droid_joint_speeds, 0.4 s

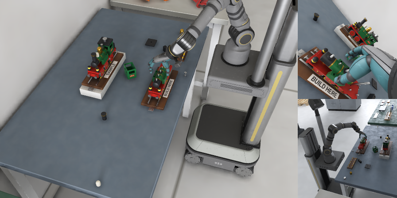R joints -29 20 35 95 -52 60 86, 382 358 131, 0 0 -100, 100 -2 0, 64, tips 13 1 105, 20 78 106, 6 78 105. Torso joints 465. Base. Camera 117 1343 1061, 21 -64 -74, -95 -30 -1

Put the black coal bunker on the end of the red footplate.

[0.00, 0.00, 0.00, 0.00, 0.00, 0.00, 0.00, 0.20, 0.000, 0.000, 0.000, 0.000, 0.000, 0.000, 0.000, 0.000, 0.000, 0.000, -0.005, 0.029, -0.001]
